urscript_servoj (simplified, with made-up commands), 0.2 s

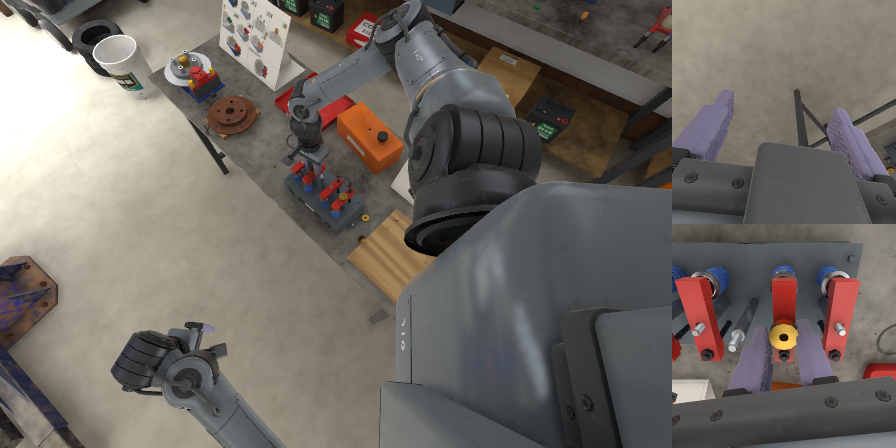R joints 11 76 -52 79 -48 -6 -156, 288 -594 177, 0 0 -100, 87 -49 0, 27. L joints 18 -7 -37 86 21 -106 17, 463 -8 302, 0 0 -100, 0 -100 0, 94. Torso joints 771. Base. Head -85 68. Camera 165 -57 1019, 3 -37 -93, -100 -9 0
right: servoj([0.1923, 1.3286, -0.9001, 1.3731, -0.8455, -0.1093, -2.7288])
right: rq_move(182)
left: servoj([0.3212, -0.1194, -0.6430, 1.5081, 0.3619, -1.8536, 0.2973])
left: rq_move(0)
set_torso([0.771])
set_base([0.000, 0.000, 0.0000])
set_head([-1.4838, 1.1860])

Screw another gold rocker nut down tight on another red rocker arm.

right: servoj([0.1918, 1.3191, -0.9033, 1.3610, -0.8387, -0.1115, -2.7360])
right: rq_move(254)
